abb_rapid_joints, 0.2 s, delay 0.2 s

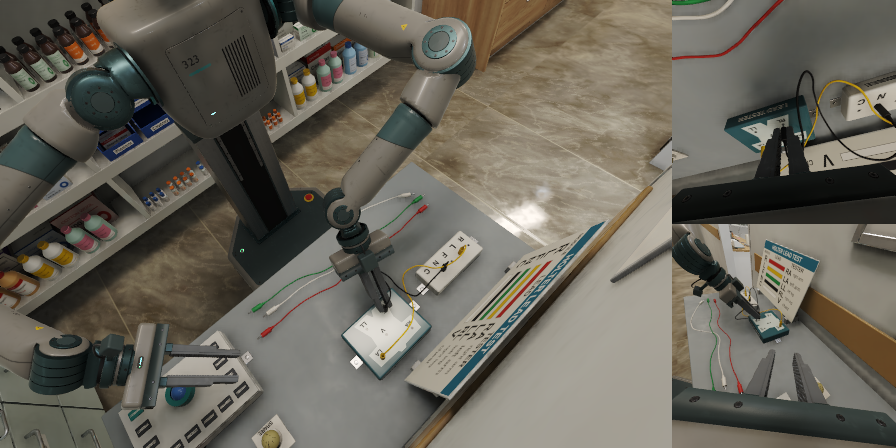R joints 22 78 -28 112 -70 40 -41, 584 -368 200, 51 65 -56, 79 -61 1, 33. L joints 93 8 -121 102 -137 61 -77, 664 -52 65, 58 -13 -80, 22 97 0, 11. Torso joints 732. Base. Camera 840 -233 874, -44 26 -86, 66 74 -11
T_ROB_R: MoveAbsJ [22.0,78.4,-28.3,111.7,-69.5,40.3,-41.4], vmax, fine, tool0;
T_ROB_R: g_MoveTo 32.9;
T_ROB_L: MoveAbsJ [92.5,8.1,-121.5,101.8,-137.1,60.8,-76.6], vmax, fine, tool0;
T_ROB_L: g_MoveTo 10.7;
Set_torso [731.9];
Set_base [0.0,0.0,0.0];

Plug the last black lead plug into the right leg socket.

T_ROB_R: MoveAbsJ [22.0,78.3,-28.3,111.5,-69.5,40.4,-41.5], vmax, fine, tool0;
T_ROB_L: MoveAbsJ [91.1,8.0,-121.9,100.8,-138.3,60.3,-76.3], vmax, fine, tool0;
T_ROB_L: g_MoveTo 0.4;
